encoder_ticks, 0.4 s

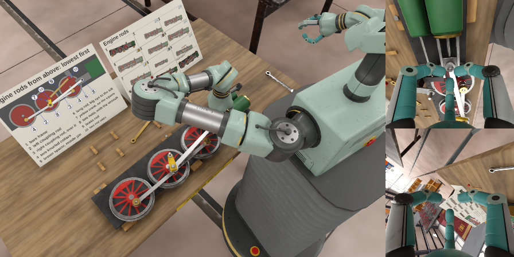R joints 64 88 -69 136 -136 44 105, 469 -313 211, 74 36 -57, -53 83 -16, 34, tips 0 -25 133, 22 13 133, -21 12 133. L joints 102 46 -113 139 -122 89 -78, 337 194 104, 0 1 -100, -80 -60 -1, 18, tips 0 17 132, 15 -9 132, -15 -8 133. Torso joints 369. Base. Camera -188 623 1071, 46 -28 -84, -52 -85 0
2774,3048,1263,3591,504,2550,3238,34,0,-25,133,22,13,133,-21,12,133,3206,2574,765,3624,662,3062,1161,18,0,17,132,15,-9,132,-15,-8,133,369,0,0,2048

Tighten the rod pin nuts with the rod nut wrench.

2774,3049,1263,3591,504,2549,3238,34,0,-24,133,21,13,133,-21,13,133,3277,2608,841,3631,754,3106,1220,18,0,17,132,15,-9,132,-15,-8,133,369,0,0,2048
